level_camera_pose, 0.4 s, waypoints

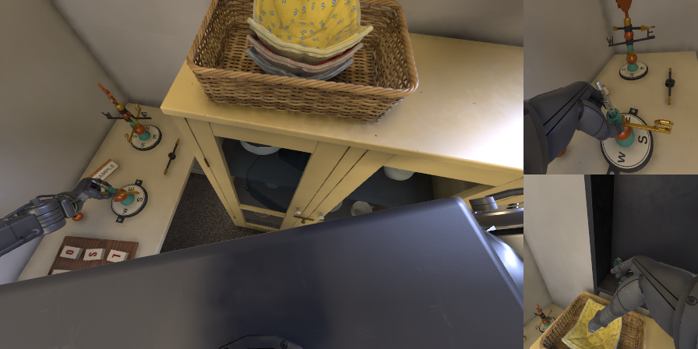R 122 -63 312, -64 74 20, 12 -16 98, 81, tips 13 -10 103, 18 89 104, 3 90 105, -11 90 102, -24 88 86. L -492 639 235, 33 92 21, 57 -1 -82, 14, tips 13 -20 105, 13 -56 105, 6 -38 53, -9 -35 47, -18 -35 43. Base. Camera 751, 0 91 42, 100 0 0
R530484328436574520512484598081t500500500i500500500m500500500r500500500l500500500 L377660309533592521557499418014t500500500i500500500m500500500r500500500l500500500 B500500500

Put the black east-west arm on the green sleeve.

L374657306533592521557499418025t500508500i500491500m500501507r500501507l500502503
